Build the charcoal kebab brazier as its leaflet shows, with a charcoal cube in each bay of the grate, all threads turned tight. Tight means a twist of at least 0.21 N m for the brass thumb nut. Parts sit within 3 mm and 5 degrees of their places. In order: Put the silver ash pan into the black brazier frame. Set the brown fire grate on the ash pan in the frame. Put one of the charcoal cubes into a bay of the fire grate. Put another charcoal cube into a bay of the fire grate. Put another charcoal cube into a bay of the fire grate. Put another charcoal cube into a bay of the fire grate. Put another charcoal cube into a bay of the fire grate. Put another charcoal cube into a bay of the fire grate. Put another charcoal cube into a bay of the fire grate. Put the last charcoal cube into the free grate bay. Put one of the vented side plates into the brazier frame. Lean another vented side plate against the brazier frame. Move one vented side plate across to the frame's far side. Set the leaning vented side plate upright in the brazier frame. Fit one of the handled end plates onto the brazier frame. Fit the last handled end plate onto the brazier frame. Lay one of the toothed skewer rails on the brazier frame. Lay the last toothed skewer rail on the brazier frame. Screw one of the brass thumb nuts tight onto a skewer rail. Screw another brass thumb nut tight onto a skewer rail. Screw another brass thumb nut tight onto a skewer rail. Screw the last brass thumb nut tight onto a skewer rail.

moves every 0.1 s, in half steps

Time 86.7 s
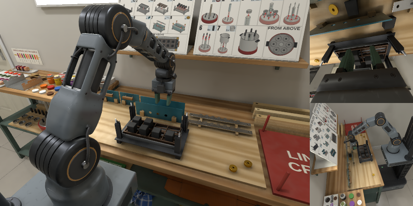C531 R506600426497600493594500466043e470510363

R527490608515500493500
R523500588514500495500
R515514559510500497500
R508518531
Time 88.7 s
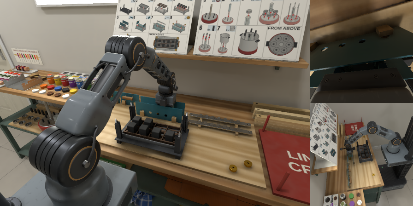C531 R510627443500600501592500461050e477530380

hold
hold
R500500500500500500477
hold
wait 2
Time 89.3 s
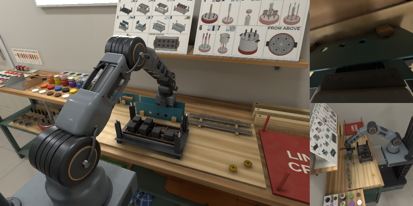C531 R509627443500600501592500461040e477530380

hold
hold
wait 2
R500490500
R500474500500500500490
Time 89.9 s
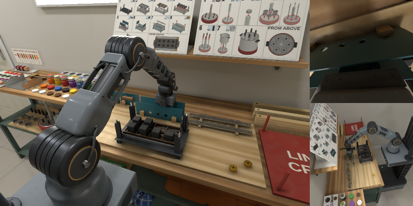C531 R509627443500600501592500461033e477529380

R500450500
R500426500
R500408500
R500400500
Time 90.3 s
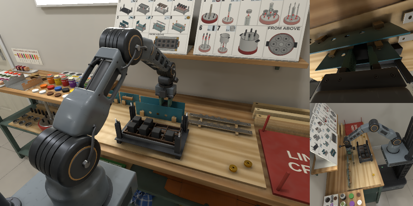C531 R509612443500600501592500461033e475523375

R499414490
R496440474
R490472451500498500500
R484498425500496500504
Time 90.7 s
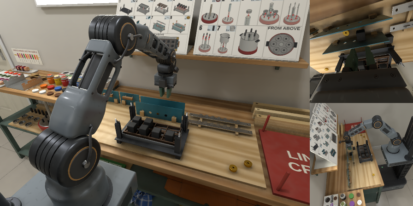C531 R508599437500600501592500462023e472514368

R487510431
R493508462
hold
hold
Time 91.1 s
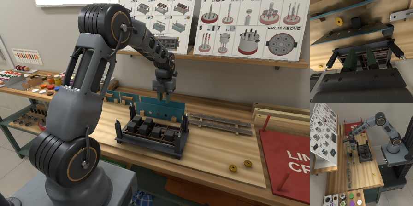C531 R507600428500600501593500463027e470509362

hold
R503496514500500500515
R508490529500498500500
R512484549500496500500
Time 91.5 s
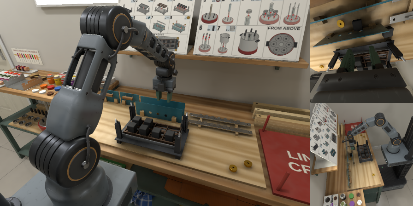C531 R507599431500600501593500463042e471511364

R515480559500496500500
R512484553500496500500
R509488537
R506494520
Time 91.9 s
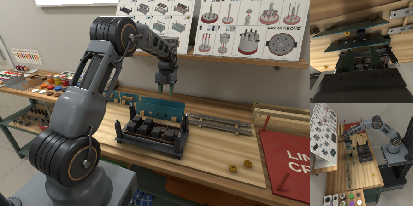C531 R510596442500600501594500466042e473517370

hold
R500500500
hold
R500502500500500500497
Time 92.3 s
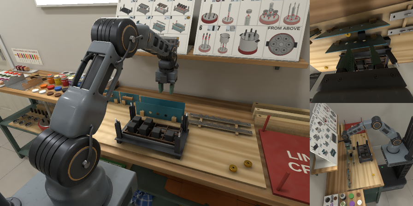C531 R510595442500600501594500466042e473517371

R500518500
R500538500
R500558502
R500572502
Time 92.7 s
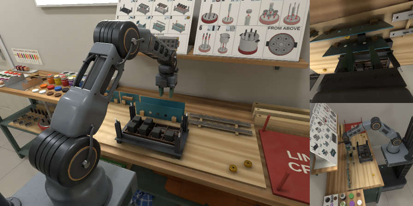C531 R510603443500600501594500466039e474520373

R500576500
R500576498
R502572500
R502568500
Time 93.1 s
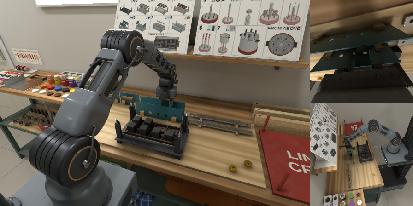C531 R510619443500600501594500466039e476526377

R500552500
R498536500
R500518500500500500500
hold
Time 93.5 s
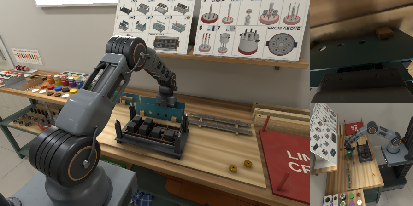C531 R510628443500600501594500466039e478530380

hold
hold
R498500500500500500488
hold
R500500500
